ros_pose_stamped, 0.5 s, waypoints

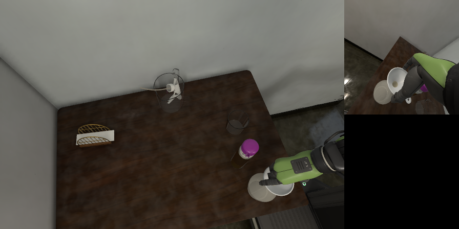R 354 -175 210, 1 0 -100, 100 -7 1, 57, tips 15 -3 124, 15 94 126, 7 43 69, -10 41 61. Camera 644 -120 898, -5 -43 -90, -98 20 -5
pose: {position: {x: 0.3542, y: -0.1752, z: 0.2099}, orientation: {x: 0.732, y: 0.682, z: 0.005, w: 0.003}}
gripper: {position: 0.0565}
thumb: {thumb_x: 0.0145, thumb_y: -0.0026, thumb_z: 0.1244}
index: {index_x: 0.0149, index_y: 0.0944, index_z: 0.1258}
middle: {middle_x: 0.0067, middle_y: 0.0435, middle_z: 0.0695}
ring: {ring_x: -0.0099, ring_y: 0.0411, ring_z: 0.0611}

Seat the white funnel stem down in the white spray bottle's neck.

pose: {position: {x: 0.3542, y: -0.1753, z: 0.2088}, orientation: {x: 0.732, y: 0.682, z: 0.005, w: 0.003}}
gripper: {position: 0.0679}
thumb: {thumb_x: 0.0144, thumb_y: -0.0101, thumb_z: 0.1232}
index: {index_x: 0.0148, index_y: 0.1027, index_z: 0.1246}
middle: {middle_x: 0.0066, middle_y: 0.0435, middle_z: 0.0715}
ring: {ring_x: -0.0099, ring_y: 0.0406, ring_z: 0.0631}
